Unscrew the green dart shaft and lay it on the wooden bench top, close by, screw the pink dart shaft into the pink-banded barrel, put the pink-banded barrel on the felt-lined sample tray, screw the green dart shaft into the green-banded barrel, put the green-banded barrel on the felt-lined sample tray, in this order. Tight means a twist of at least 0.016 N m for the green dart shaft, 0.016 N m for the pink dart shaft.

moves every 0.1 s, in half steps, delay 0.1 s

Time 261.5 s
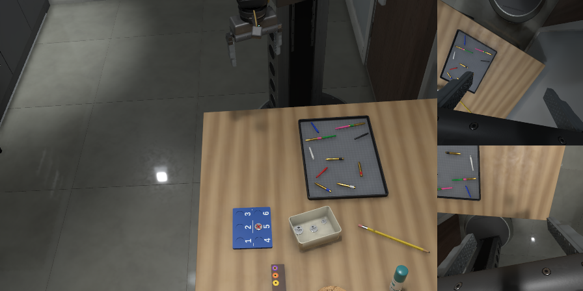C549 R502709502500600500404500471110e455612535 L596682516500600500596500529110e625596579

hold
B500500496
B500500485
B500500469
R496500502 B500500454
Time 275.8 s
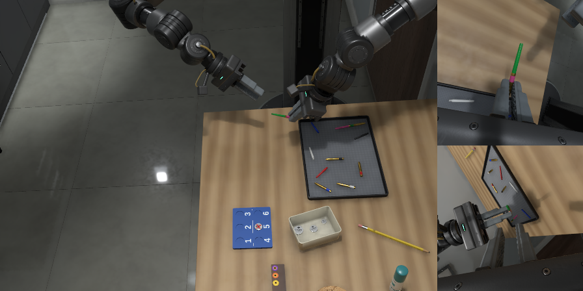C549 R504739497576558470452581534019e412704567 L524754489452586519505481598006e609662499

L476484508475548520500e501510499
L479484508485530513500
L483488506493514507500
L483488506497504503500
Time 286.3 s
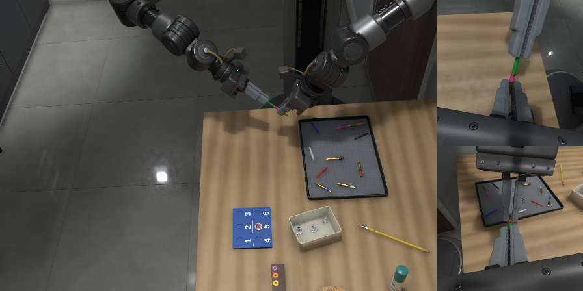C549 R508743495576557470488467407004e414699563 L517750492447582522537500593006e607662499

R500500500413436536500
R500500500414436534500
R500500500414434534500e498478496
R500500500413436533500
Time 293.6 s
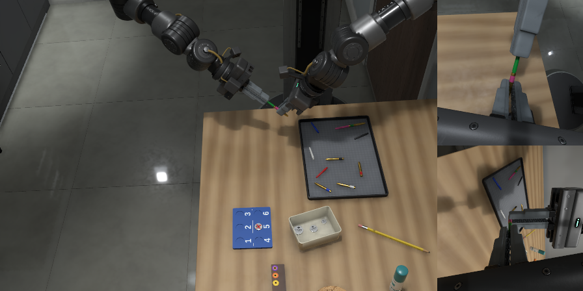C549 R508742495576557470562422508004e413693562 L517750492447582522537500593006e607662499

R500500500413434536500
R500500500413434536500
R501500501414436534500
R500500500414436532500e500482497
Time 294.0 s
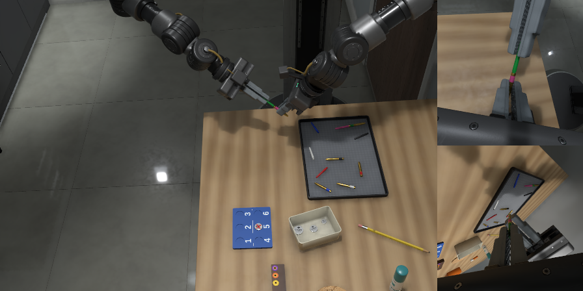C549 R508742495576558470556466576004e413689561 L517750492447582521537500593006e607662499

R500500500413436533500
R500500500413434536500
R500500500413434536500
R500500500414434534500
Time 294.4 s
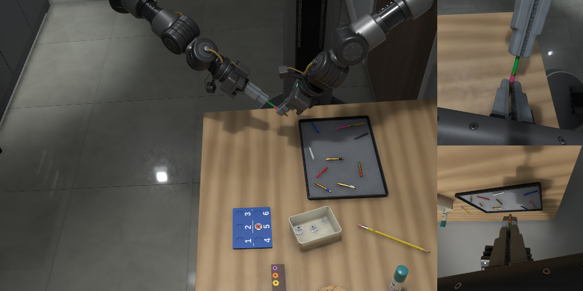C549 R508742496576558470513532594004e413686561 L517750492447582522537500593006e607662499

R500500500420440531510
R500500500448462520509
R500500500482486507500
hold
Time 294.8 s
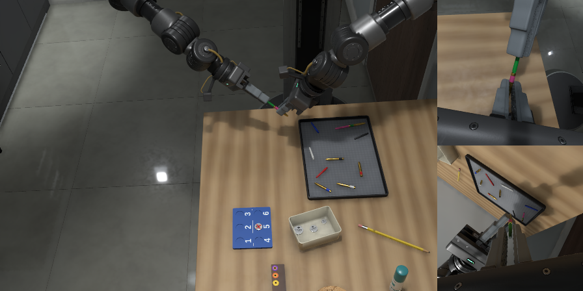C549 R508742495576557469475570567013e413683560 L517750492447582522537500593006e607662499

R500500500500500500500
hold
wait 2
R501498501535526486500e500498500
R501498501570554473500
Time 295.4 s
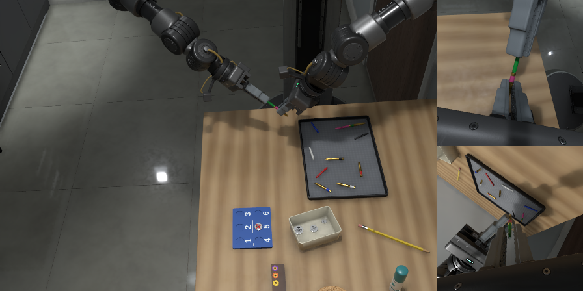C549 R508742495576557470474570567013e413683560 L517750492447582522537500593006e607662499

R500500500586564466500
R500500500586564466500
R500500500587564467500
R500500500587566467500
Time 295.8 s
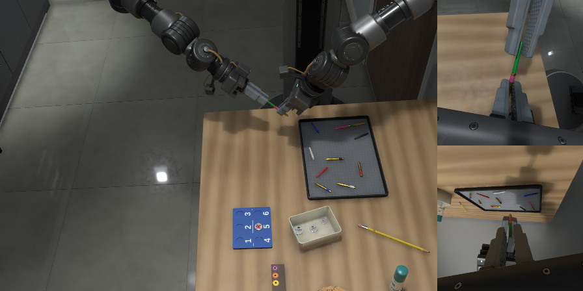C549 R508742495576557470521522595013e413686561 L517750492447582522537500593006e607662499

R501500501587566467500e499514504
R501500501586566466500
R500500500586566466500
R500500500586564466500e499514504
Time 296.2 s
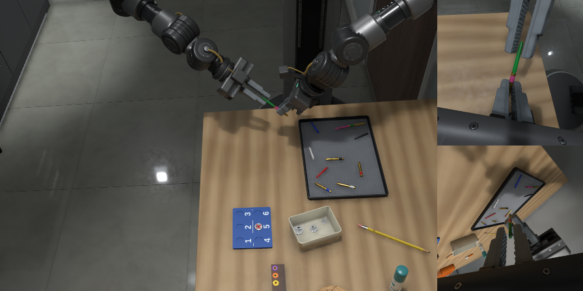C549 R508742496576557469560457567013e413689562 L517750492447582522537500593006e607662499

R500498500586564466500
R500498500587564467500
R500500500587566467500
R501500501586566466500e501512501
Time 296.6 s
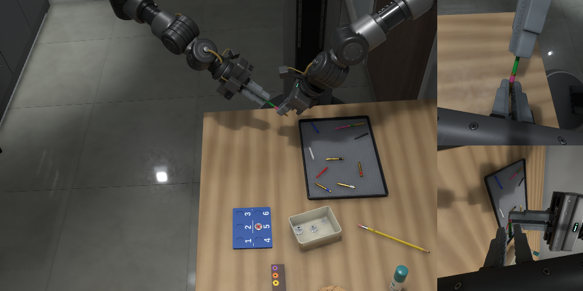C549 R508742495576557470559419496013e413693562 L517750492447582522537500593006e607662499

R501500501587566464500
R500500500588566465500
R500500500587564467500
R501500499586564466500
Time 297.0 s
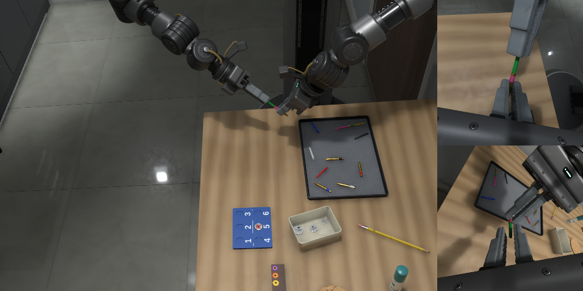C549 R508742496576557469519435427013e413696563 L517750492447582522537500593006e607662499

R501500499587566464500
R500500500588566465500e501512501
R500498500587564467500
R501500501587564467500
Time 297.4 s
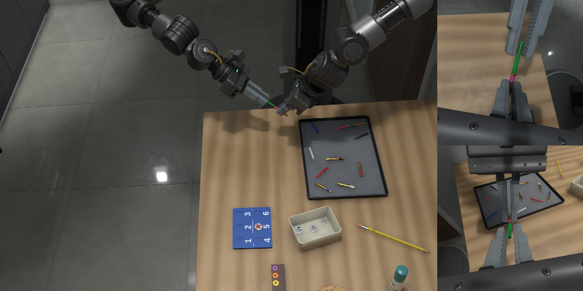C549 R508742495576557469467493406013e414700563 L517750492447582522537500593006e607662499

R501500501586564466500
R500500500586566466500e502512504
R500500500586566466500
R500500500581562467500
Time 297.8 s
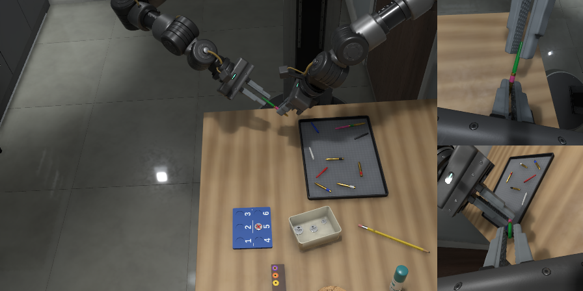C549 R508742495576557469437555446013e414703564 L517750492447582522537500593006e607662499

R500500500553538479500
hold
R500500500503502500500
R501500501500500500487
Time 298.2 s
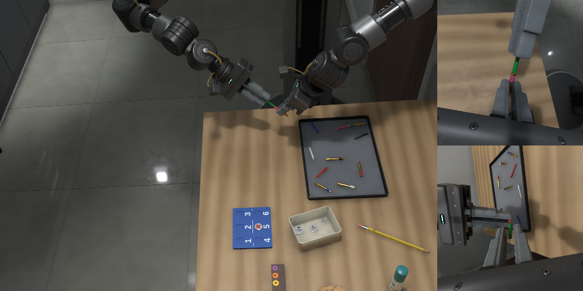C549 R508742495576557470438578491013e415705564 L517750492447582522537500593006e607662499

hold
hold
hold
R500500500
